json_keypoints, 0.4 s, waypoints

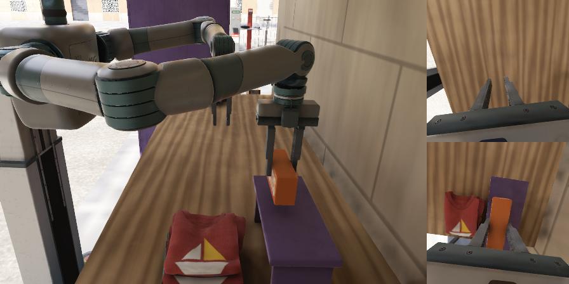R 701 -307 239, -1 0 -100, 100 4 -1, 45. L 547 108 212, 0 0 -100, 100 5 0, 36. Base. Camera 582 -998 593, -5 92 -38, 100 6 1
{"right": {"points": [702.5, -307.0, 358.9, 669.1, -308.0, 239.2, 733.8, -305.4, 238.7]}, "left": {"points": [546.7, 108.1, 332.2, 575.0, 109.4, 212.2, 519.1, 106.6, 212.1]}, "base": [0.0, 0.0, 0.000]}

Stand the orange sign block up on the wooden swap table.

{"right": {"points": [711.3, -312.8, 353.3, 680.0, -314.3, 233.4, 741.7, -311.4, 233.2]}, "left": {"points": [546.6, 108.3, 332.2, 574.8, 109.6, 212.3, 518.9, 106.7, 212.1]}, "base": [-0.1, 0.0, 0.000]}
